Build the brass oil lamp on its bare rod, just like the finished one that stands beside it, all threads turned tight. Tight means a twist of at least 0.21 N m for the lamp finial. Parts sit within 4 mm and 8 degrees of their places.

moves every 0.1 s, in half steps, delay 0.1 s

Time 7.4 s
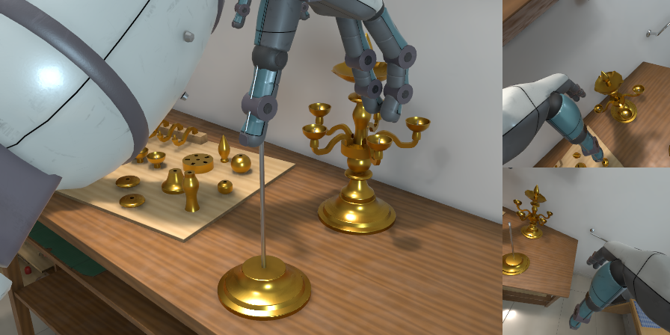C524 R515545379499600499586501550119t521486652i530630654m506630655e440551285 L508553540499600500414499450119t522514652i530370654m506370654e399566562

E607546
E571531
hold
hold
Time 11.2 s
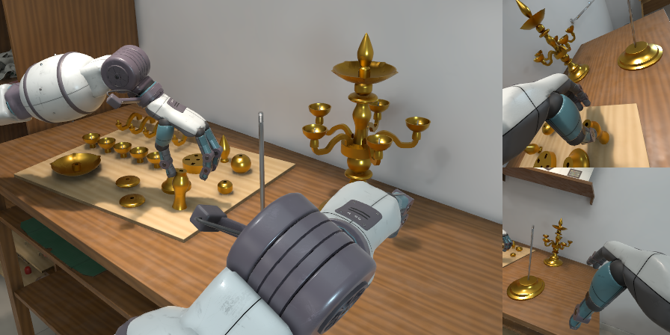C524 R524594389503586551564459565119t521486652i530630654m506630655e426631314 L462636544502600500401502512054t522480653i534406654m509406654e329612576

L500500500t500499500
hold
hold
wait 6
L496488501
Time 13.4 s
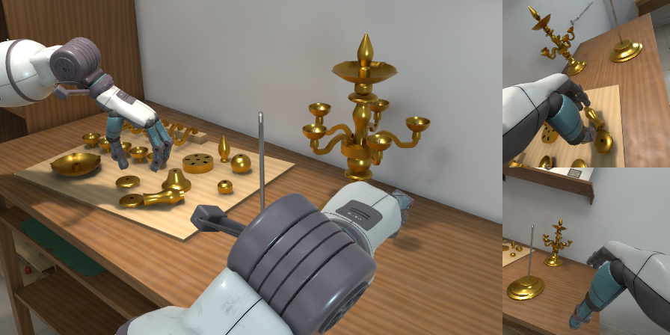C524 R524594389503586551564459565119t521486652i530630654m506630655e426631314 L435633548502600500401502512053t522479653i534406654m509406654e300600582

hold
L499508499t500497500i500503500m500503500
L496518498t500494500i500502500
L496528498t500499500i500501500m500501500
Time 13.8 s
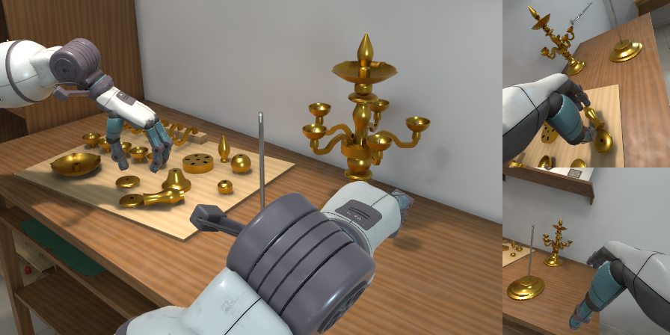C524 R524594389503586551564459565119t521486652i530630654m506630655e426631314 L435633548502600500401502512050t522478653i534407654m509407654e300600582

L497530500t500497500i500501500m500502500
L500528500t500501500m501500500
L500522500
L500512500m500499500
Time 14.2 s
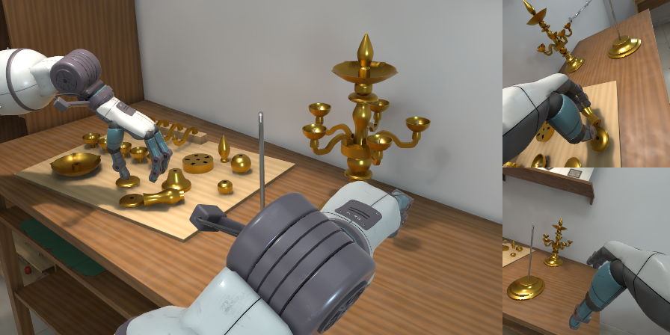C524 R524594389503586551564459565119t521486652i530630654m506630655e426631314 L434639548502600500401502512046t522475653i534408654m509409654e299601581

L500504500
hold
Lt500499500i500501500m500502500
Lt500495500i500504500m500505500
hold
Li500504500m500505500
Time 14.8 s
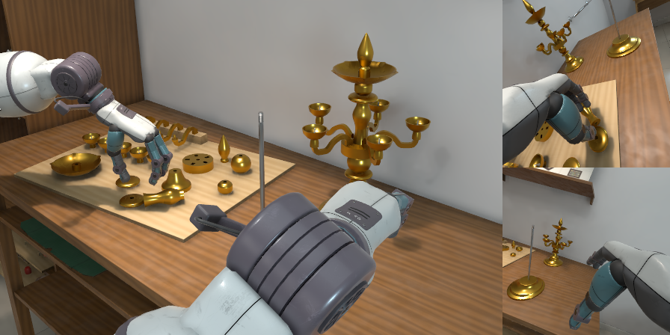C524 R524594389503586551564459565119t521486652i530630654m506630655e426631314 L434640548502600500401502512044t522475653i534410654m509410654e298602581

Lt500496500i500504500m500505500
Li500504500m500505500
Lt499496500i500504500m500505500
Lt499496500i500504500m500505500
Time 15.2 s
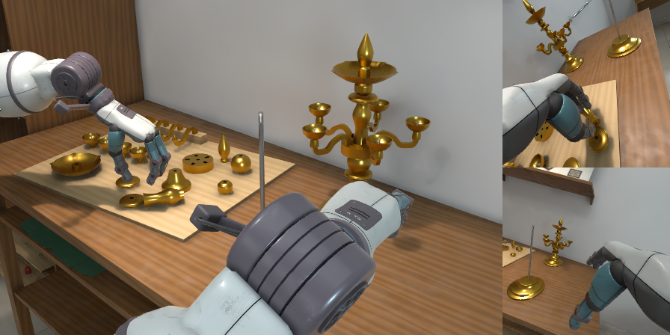C524 R524594389503586551564459565119t521486652i530630654m506630655e426631314 L434640548502600500401502512033t522470653i534415654m509416654e298602581

Lt500496500i500504500m500505500
Lt500496500i500504500m500505500
Lt500496500i500504500m500505500
Lt500496500i500504500m500505500
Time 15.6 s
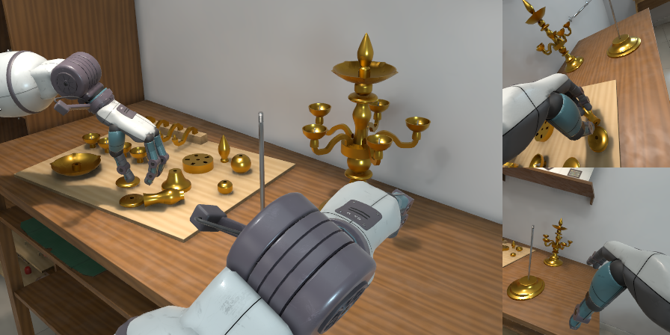C524 R524594389503586551564459565119t521486652i530630654m506630655e426631314 L434640548502600500401502512024t521465653i534420654m509422654e298602581

Lt500496500i500504500m500505500
Lt500496500i500504500m500505500
Lt500496500i500504500m500505500
Lt500495500i500504500m500505500
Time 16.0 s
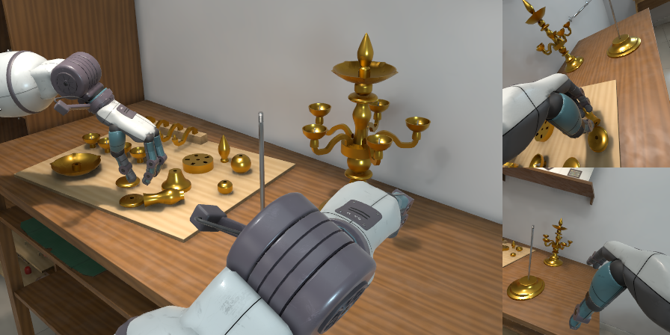C524 R524594389503586551564459565119t521486652i530630654m506630655e426631314 L434640548502600500401502512013t522460653i534425654m509428655e298602581

Lt500495500i500505500m500505500
Lt500495500i500505500m500504500
Lt500495500i500505500
Lt500495500i500505500
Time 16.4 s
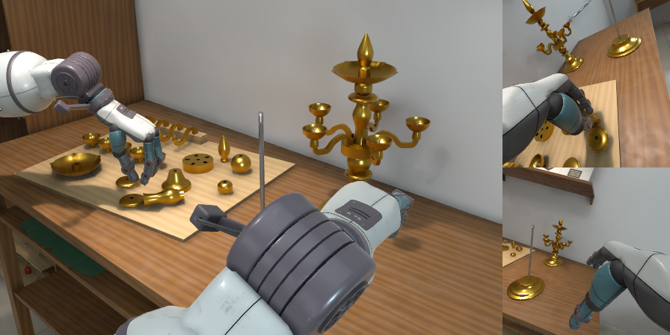C524 R524594389503586551564459565119t521486652i530630654m506630655e426631314 L434640548502600500401502512002t522455653i534430655m509434655e298602581

Lt500495500i500504500
Lt500497499i500502499m500502499
L500498500t500491497i499505498m500505498
L500488500t501483493i498509496m499509495
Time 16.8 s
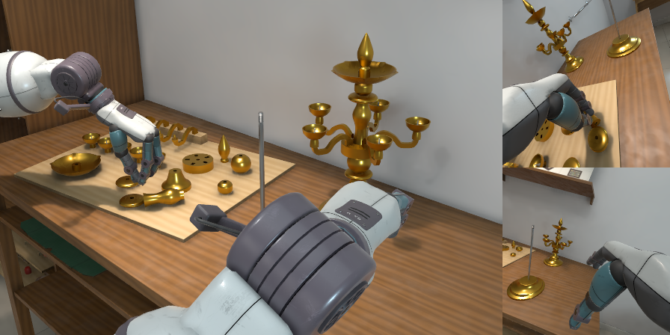C524 R524594389503586551564459565119t521486652i530630654m506630655e426631314 L434640548502600500401502512000t522450653i534435655m509435655e298602581

L500476500t502481493i498509497
L500464500t501489497i499505499m499505498
L500462500t500497499i499501500m500501500
L500474500t500501500i500499500m500499500
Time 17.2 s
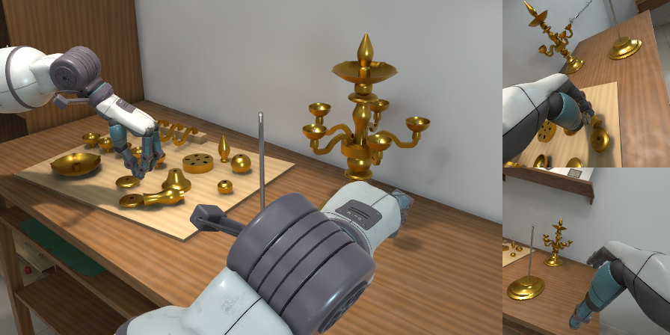C524 R524594389503586551564459565119t521486652i530630654m506630655e426631314 L434636548502600500401502512000t522447652i534436654m509437654e299601581

hold
Lt501499499
Li500501500
Lm500501500
Lt500500501i500498501m500502499
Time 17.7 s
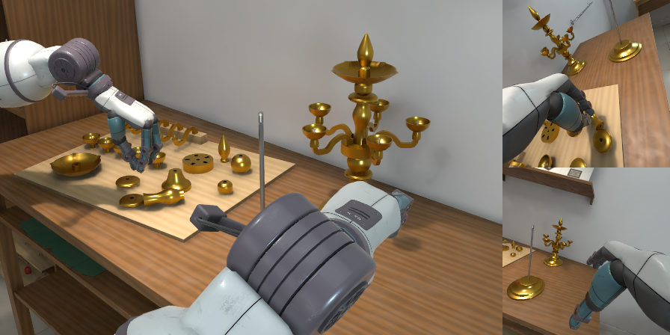C524 R524594389503586551564459565119t521486652i530630654m506630655e426631314 L434633548502600500401502512000t522449652i534435655m509436654e300600582

Lt499511503i501484504m499508491
Lt500530505i496462504m498516470
Lt497545503i492451501m498513453
Lt501545499i490456496m500501452
Lt501532496i493470494m502496472
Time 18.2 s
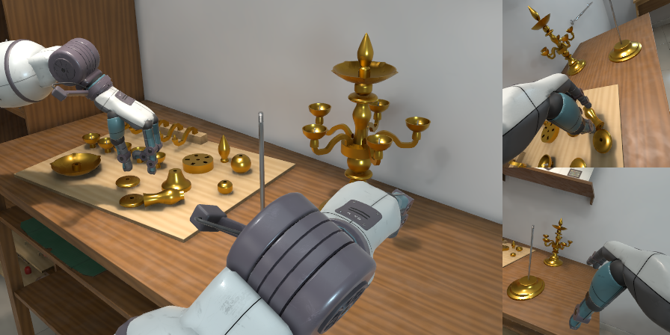C524 R524594389503586551564459565119t521486652i530630654m506630655e426631314 L434633548502600500401502512028t521475657i531401659m507452624e300600582

Lt501523495i494485495
Lm501498496
hold
hold
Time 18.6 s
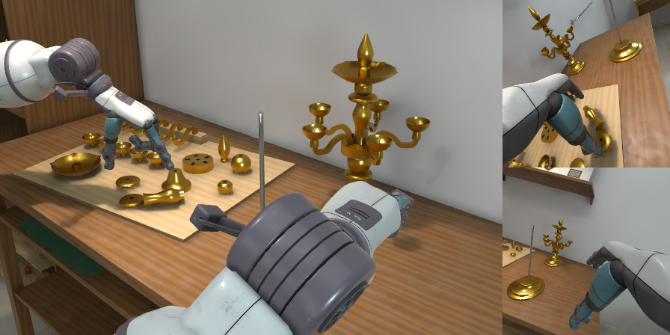C524 R524594389503586551564459565119t521486652i530630654m506630655e426631314 L434633548502600500401502512081t522511653i522372653m508448596e300600582

Lm500499499
Lt500501500
hold
hold
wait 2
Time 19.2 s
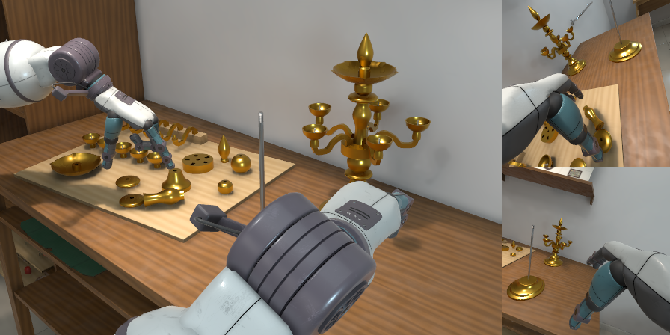C524 R524594389503586551564459565119t521486652i530630654m506630655e426631314 L434633548502600500401502512085t521514652i522371653m508446593e300600582

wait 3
L504500502498506504500t500497501i500510502
L508500503496514507500t500494501i500513502
L518502505491532514500t500491501i500515501
L527504508490546521500t500490501i500512501
L532504508487556524500t500490500i500511500
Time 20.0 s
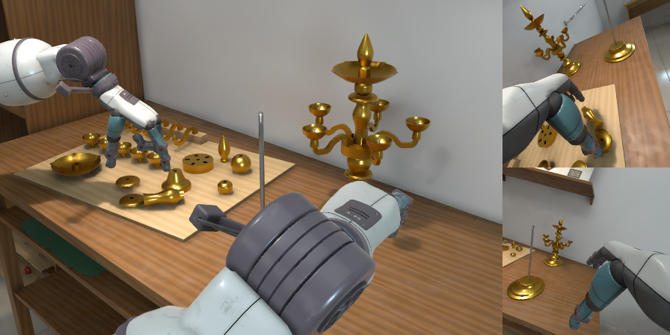C524 R524594389503586551564459565119t521486652i530630654m506630655e426631314 L436633548497600497403498522073t522508653i522384654m508446593e304600582

L534504506485558525500t500489500i500511500
L532504505484560527500t500489500i500511500
L534502504487560527500t500489500i500511500
L534504504487560527500t500489500i500505500
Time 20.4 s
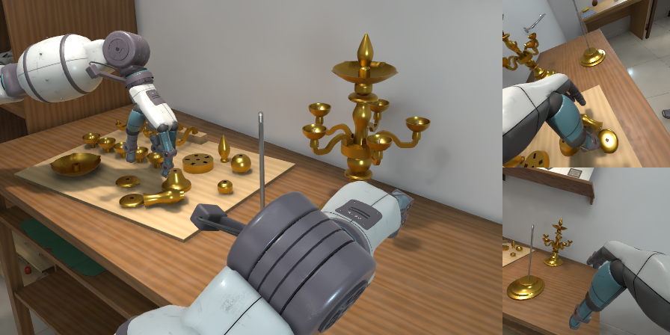C524 R524594389503586551564460565119t521486652i530630654m506630655e427631314 L441634549478597492420487559053t522495653i522398655m508446593e326603582

L534506504487560527500t500489500i500505500
L532508502485560528500t500490500i500504500e632474476
L531512501488558528500t500499500i500503500e625450483
L525526501491548522500t500492499i501512498m500500498e598448487
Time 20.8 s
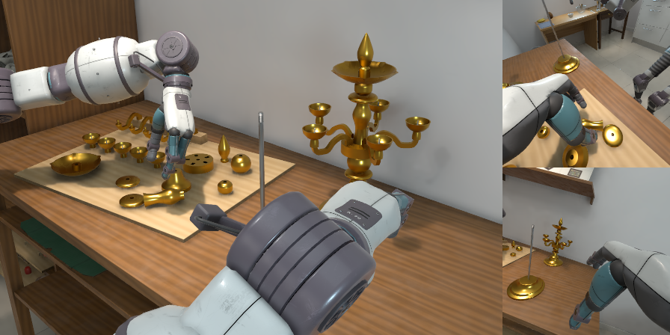C524 R524594389503586551564460565119t521486652i530630654m506630655e426631314 L447635550459591495454484587036t521482653i522405655m508446593e351602578

L517546500495534515500t500499500i500501500m500500501e568464487
L507550502498518507500t500496500m500500501e534480492
L501542501m500500501e514492497
L499524501
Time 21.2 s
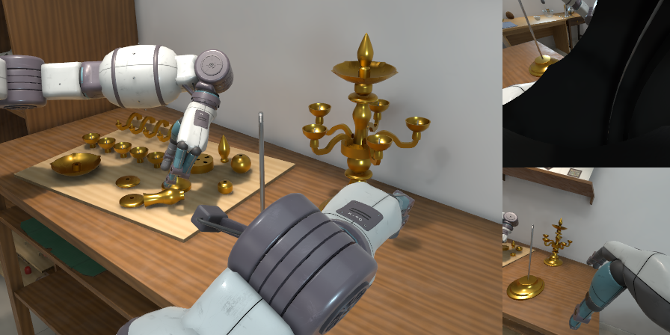C524 R524594389503586551564459565119t521486652i530630654m506630655e426631314 L450642550448585502480485597030t521478653i522409654m508446593e367594575

hold
hold
hold
hold
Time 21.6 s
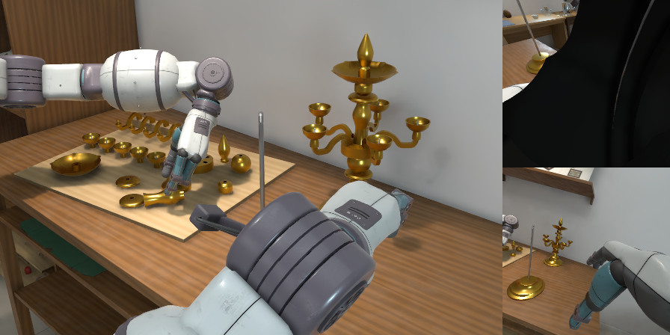C524 R524594389503586551564459565119t521486652i530630654m506630655e426631314 L450645551448586503480485597030t521477653i522408655m508446593e367594575

hold
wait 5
L500512500t500497500i500502500
L500522500499500501500t500493499i500506499m500500498
L500532500t500498500i500502500m500500499
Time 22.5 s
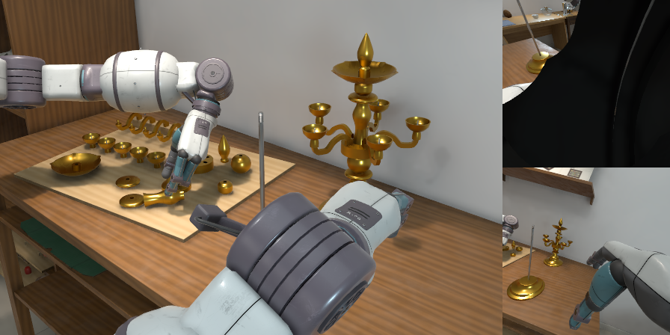C524 R524594389503586551564459565119t521486652i530630654m506630655e426631314 L450646551448586502480485597028t521476653i522408655m508446593e366594575

L501532501t500501500i500499500m500500501
L500532500
L499526501m500500501
L500516500
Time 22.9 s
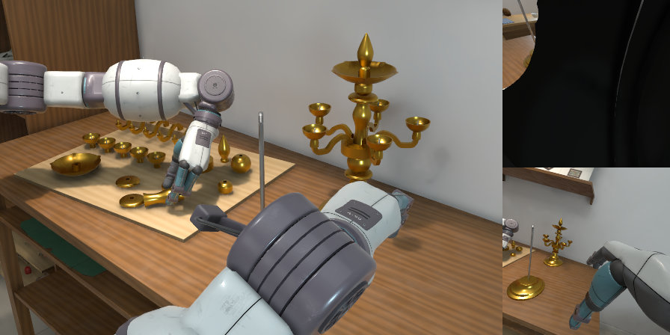C524 R524594389503586551564459565119t521486652i530630654m506630655e426631314 L450652551448585502480486597027t521475653i522409655m509446593e367597574

hold
hold
Lt500498500i500501500
Lt500495500i500504500
hold
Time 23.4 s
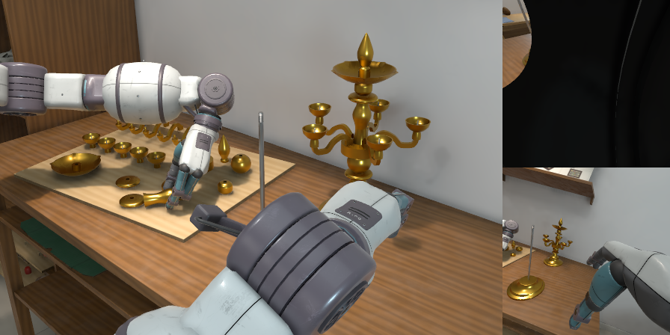C524 R524594389503586551564459565119t521486652i530630654m506630655e426631314 L450654551448585502480485597028t521475653i522409655m509446593e367598573

Lt500496500i500504500
Lt500496500i500504500
Li501504500
Lt500496500i501505500
Lt500500499i500501500
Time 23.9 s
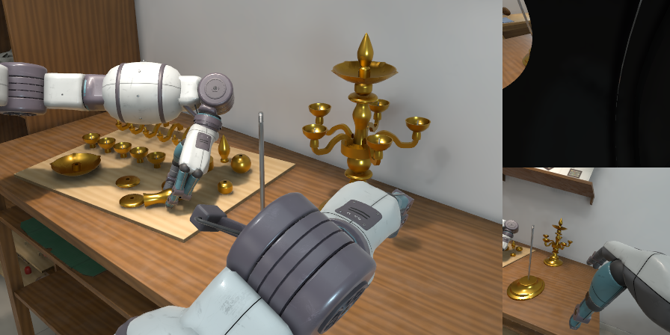C524 R524594389503586551564459565119t521486652i530630654m506630655e426631314 L450654551448585502480485597018t522469653i523414655m509446593e367598573

Lt501491498i501509498m500500498
Lt501483495i502517495m500501496
Lt502477494i503523493
Lm500500496
L500498500t502477494i503522494m500500496
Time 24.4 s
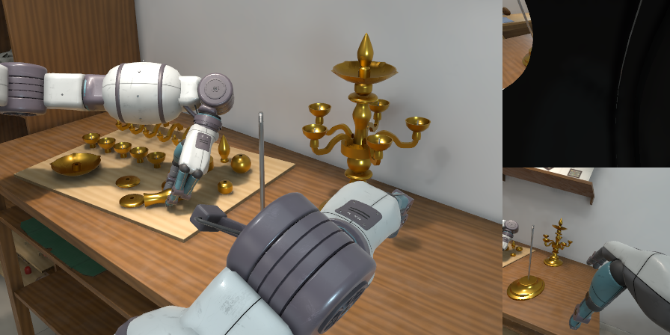C524 R524594389503586551564459565119t521486652i530630654m506630655e426631314 L450654551448585502480485597015t521467652i523417654m509447589e367598573

L500492500i504523493m500500496
L500486500t503476493m500500496
L500486500i504525493m500500496
Lt504476493m500500496
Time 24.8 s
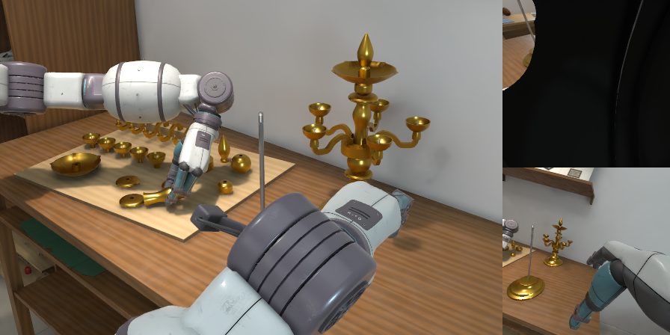C524 R524594389503586551564459565119t521486652i530630654m506630655e426631314 L450652551448585502480485597014t520466653i523417654m509446584e367597573

L500494500m500500496
hold
Li504524492m500499498
hold
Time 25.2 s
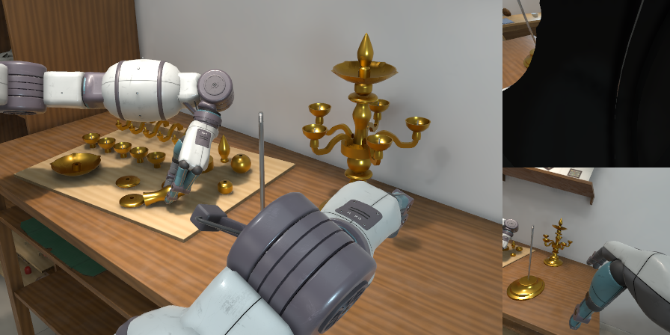C524 R524594389503586551564459565119t521486652i530630654m506630655e426631314 L450652551448585502480485597014t520466653i523417655m509446580e367597574

Lt505476493m500498499
L510494499502500496500i503523493
L521490499503500489500
L533486496503500480500t504477493i503521493
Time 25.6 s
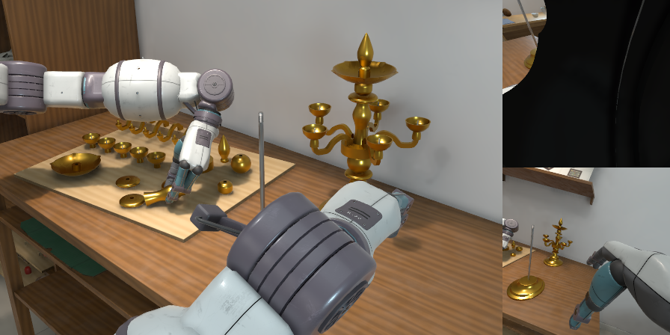C524 R524594389503586551564459565119t521486652i530630654m506630655e426631314 L451651551450586503479485597015t521467653i523417654m509444579e367597574

L537484495503500477500
L538484497502500476500
L538484497503500475500t504478494i503521494e497490506
L538486497503500475500e496492507
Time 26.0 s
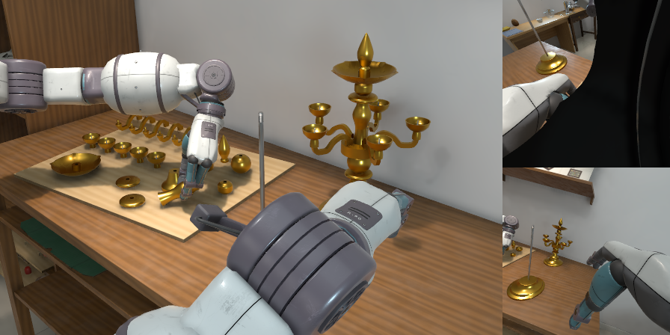C524 R524594389503586551564459565119t521486652i530630654m506630655e426631314 L459649550463593504477487596016t521466653i523417654m509444579e367596574

L538484497503500475500e494494506
L537488495503500475500e493500504
L538484497503500475500
L537488495503500475500
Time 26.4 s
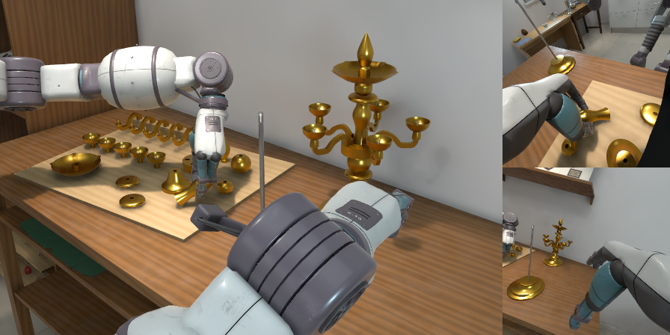C524 R524594389503586551564459565119t521486652i530630654m506630655e426631314 L468647550480598507475488596016t522467653i523417654m509444579e366595575

L537488495503500475500
L537488495505502473500
L538488497503500472500
L537490495503500472500
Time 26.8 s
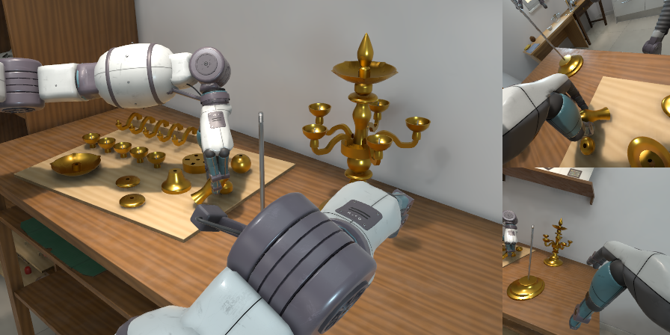C524 R524594389503586551564459565119t521486652i530630654m506630655e426631314 L476645549498599510474490596016t522467653i523417654m509444579e365596575

L537492495503500472500
L533490494503500475500
L526494495503500480500
L514494497
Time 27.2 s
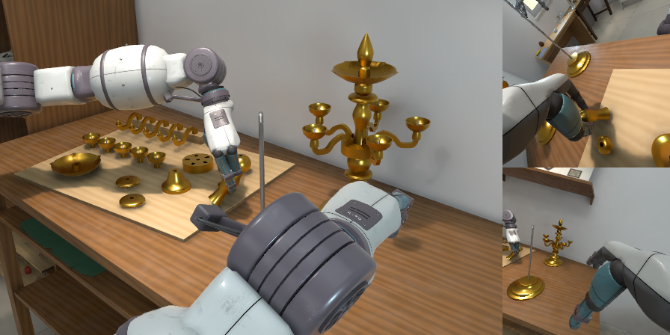C524 R524594389503586551564459565119t521486652i530630654m506630655e426631314 L484644548516598513472492596016t522467653i523417654m509444579e363598575

hold
hold
hold
L492496497503500489500t502481495i503519495
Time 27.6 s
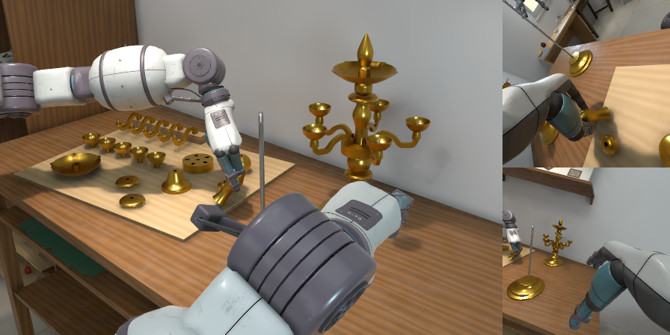C524 R524594389503586551564459565119t521486652i530630654m506630655e426631314 L486644548518597513471493596016t522467653i523417654m509444579e362599575

L485494495505500479500t502482495i503518495
L473496495506500469500t502483496i503517496
L469496494506500463500t502484496i502516496e410518522
L465500492507502461500e402520519
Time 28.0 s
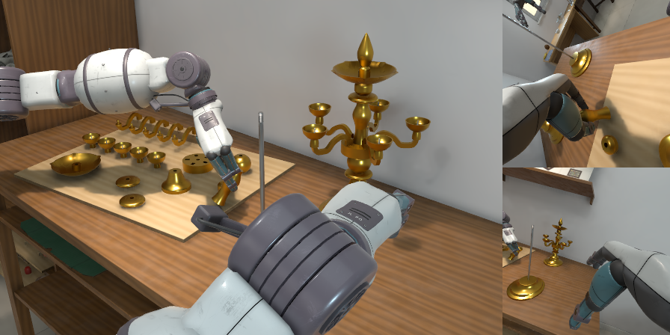C524 R524594389503586551564459565119t521486652i530630654m506630655e426631314 L483644548533593517470493595016t523467653i523417655m509444579e354601577

L468500492508502459500t501484496i501515496e402520513
L468502492508500459500i502515496
L468506492508500459500
L472506494506500466500
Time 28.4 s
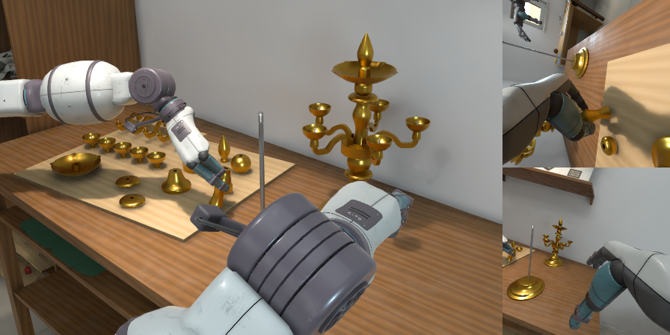C524 R524594389503586551564459565119t521486652i530630654m506630655e426631314 L478644547557579522469496595016t523467653i523417655m509444579e335605580

L479508495505502473500t500489497i501511497
L489504497503502483500t500496499i500504499
L496504498502500493500t500501500i500499500
hold
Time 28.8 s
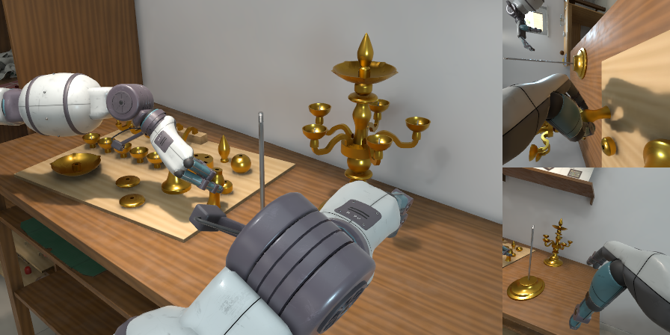C524 R524594389503586551564459565119t521486652i530630654m506630655e426631314 L475645546570568524469498595017t523468653i523416654m509444579e322608579

Lt500501500i500499500
hold
Lt500503500i500497500
Lt499508500i499493500m500501504
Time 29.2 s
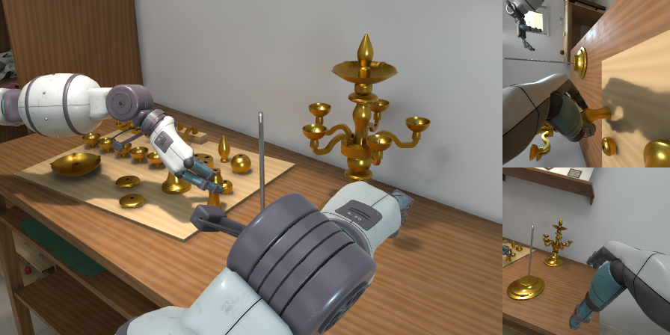C524 R524594389503586551564459565119t521486652i530630654m506630655e426631314 L475645546569568524469498595020t523470653i523414655m509444579e322608579

Lt499511500i499490500m500500507
Lt499511500i499489500m500500507
Lt499507500i499493500m500500508
Lm500501506
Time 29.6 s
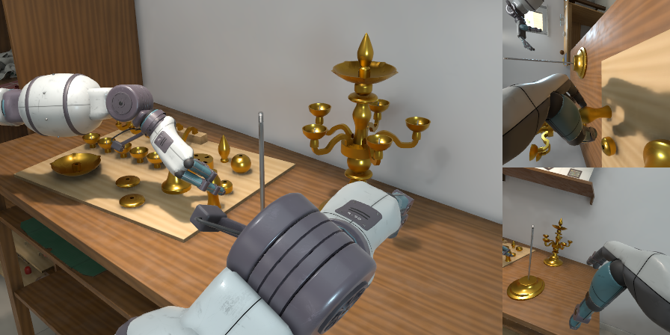C524 R524594389503586551564459565119t521486652i530630654m506630655e426631314 L475645546569568524469498595036t522481653i521403655m509445586e322608579

Li500499500m500501506
Lm500500505
hold
L501498501m500499504
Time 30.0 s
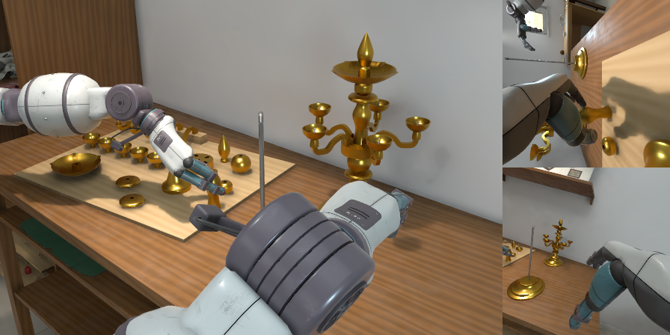C524 R524594389503586551564459565119t521486652i530630654m506630655e426631314 L475644546569568524469498595039t522483653i521401655m509446591e322608579

L501494501
L503490500
L503486500m499500501
L500484500m500501499
